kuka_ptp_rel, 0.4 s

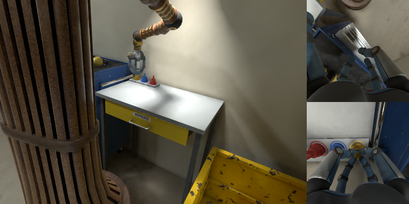R joints 17 73 -103 70 78 -73 27, 753 -23 937, 0 0 -100, 87 50 0, 19, tips 0 -18 179, 18 0 179, 0 20 179, -20 0 179. L joints 86 78 -115 141 63 -85 51, 398 339 1033, 0 0 -100, -99 14 0, 20, tips 0 14 179, 140 0 161, 0 -26 179, -45 0 179. Torso joints 511. Base. Camera -623 -560 1342, 88 24 -41, 30 -95 8

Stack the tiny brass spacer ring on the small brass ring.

R: PTP_REL {A1 -0.07, A2 -0.09, A3 -0.01, A4 -0.18, A5 -0.03, A6 0.07, A7 -0.09}
R: GRIP(20.9)
R: SET_thumb({thumb_x 1.0, thumb_y -11.1, thumb_z 5.1})
R: SET_index({index_x 15.4, index_y 2.5, index_z 7.4})
R: SET_middle({middle_x -0.3, middle_y 14.5, middle_z 6.9})
R: SET_ring({ring_x -14.9, ring_y 0.1, ring_z 7.3})
